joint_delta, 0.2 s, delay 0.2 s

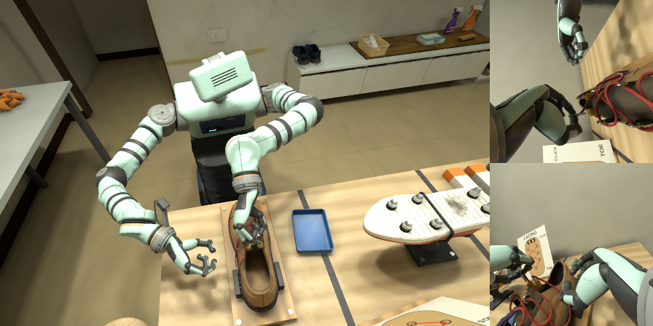R joints 100 60 -45 75 116 -39 62, 784 -96 137, 5 95 -31, 100 -3 7, 6, tips 15 26 91, 15 53 92, 5 36 62. L joints 141 38 -85 67 82 -76 33, 784 9 167, 57 43 -70, -70 70 -13, 0, tips 14 -31 90, 16 -43 92, 6 -36 57. Torso joints 23. Base. Camera 1032 -52 705, -67 10 -74, 21 98 -6

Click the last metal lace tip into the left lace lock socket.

R501500500500500500500499t500500500i500500500m500500500 L496506497515475512518501t501497498i500503498m500500501 B500500500
